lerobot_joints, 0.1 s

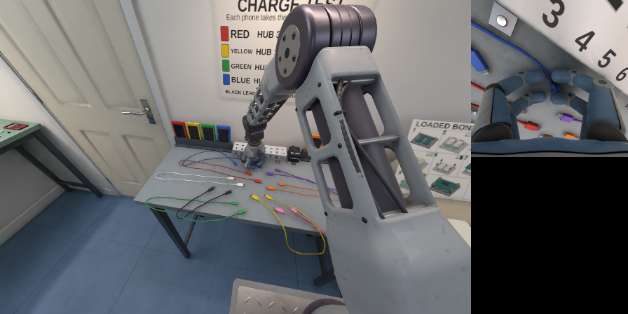R joints -20 48 94 -10 37 85, 849 190 848, 6 -8 -99, 54 -84 10, 9, tips 19 -14 130, 18 11 129, -18 9 123, -18 -13 128. Torso joints 438. Base. Head 9 42. Camera 281 203 1415, 73 11 -67, 15 -99 0
{"j1.pos": -20.5, "j2.pos": 48.1, "j3.pos": 94.3, "j4.pos": -9.6, "j5.pos": 36.5, "j6.pos": 85.3, "grip.pos": 7, "thumb_x.pos": 18.6, "thumb_y.pos": -14.4, "thumb_z.pos": 129.9, "index_x.pos": 18.4, "index_y.pos": 11.0, "index_z.pos": 128.9, "middle_x.pos": -18.4, "middle_y.pos": 8.6, "middle_z.pos": 123.3, "ring_x.pos": -18.4, "ring_y.pos": -13.1, "ring_z.pos": 128.3, "t1.pos": 437.8, "forward.pos": 0.0, "left.pos": 0.0, "turn_left.pos": 0.0, "pan.pos": 8.7, "tilt.pos": 42.4}

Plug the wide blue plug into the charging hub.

{"j1.pos": -20.4, "j2.pos": 48.3, "j3.pos": 94.5, "j4.pos": -9.5, "j5.pos": 36.0, "j6.pos": 85.1, "grip.pos": 40, "thumb_x.pos": 18.6, "thumb_y.pos": -34.8, "thumb_z.pos": 131.9, "index_x.pos": 18.4, "index_y.pos": 32.5, "index_z.pos": 130.3, "middle_x.pos": -18.4, "middle_y.pos": 38.0, "middle_z.pos": 130.9, "ring_x.pos": -18.4, "ring_y.pos": -30.5, "ring_z.pos": 131.1, "t1.pos": 437.7, "forward.pos": 0.0, "left.pos": 0.0, "turn_left.pos": 0.0, "pan.pos": 8.6, "tilt.pos": 42.4}
